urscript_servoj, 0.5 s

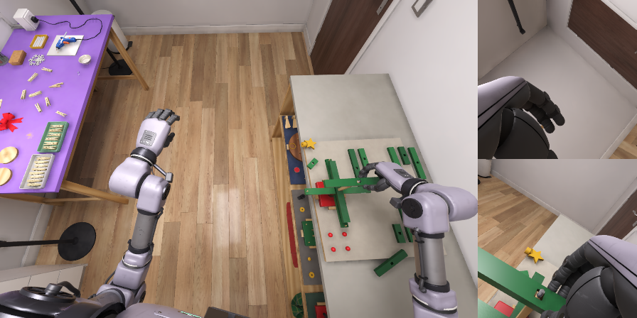R joints 1 42 116 51 -72 4, 476 -368 251, -2 13 -99, 96 29 2, 20, tips 15 27 124, 22 62 125, 5 62 126, -12 43 56, -28 40 51. L joints -14 9 135 0 -40 0, 478 295 345, 69 8 -72, -73 12 -67, 42, tips 15 -18 124, 23 -76 125, 5 -75 125, -13 -76 122, -34 -76 109. Torso joints 645. Base. Head 13 69. Camera 214 13 882, 35 8 -93, 23 -97 0
servoj([0.0134, 0.7279, 2.0251, 0.8826, -1.2480, 0.0714]) # right
rq_move(201) # right
set_thumb([0.015, 0.027, 0.124]) # right
set_index([0.022, 0.062, 0.125]) # right
set_middle([0.005, 0.062, 0.126]) # right
set_ring([-0.012, 0.043, 0.056]) # right
set_little([-0.028, 0.040, 0.051]) # right
servoj([-0.2477, 0.1496, 2.3505, -0.0023, -0.7042, 0.0026]) # left
rq_move(143) # left
set_thumb([0.015, -0.018, 0.124]) # left
set_index([0.023, -0.076, 0.125]) # left
set_middle([0.005, -0.075, 0.125]) # left
set_ring([-0.013, -0.076, 0.122]) # left
set_little([-0.034, -0.076, 0.109]) # left
set_torso([0.645])
set_base([0.000, 0.000, 0.0000])
set_head([0.2327, 1.2000])

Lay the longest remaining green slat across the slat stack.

servoj([-0.0037, 0.6454, 1.9714, 0.8055, -1.2224, 0.0041]) # right
rq_move(242) # right
set_thumb([0.017, 0.049, 0.117]) # right
set_index([0.021, 0.051, 0.121]) # right
set_middle([0.005, 0.051, 0.121]) # right
set_little([-0.027, 0.040, 0.051]) # right
set_index([0.023, -0.075, 0.125]) # left
set_ring([-0.014, -0.076, 0.122]) # left
set_base([0.000, 0.000, 0.0001])
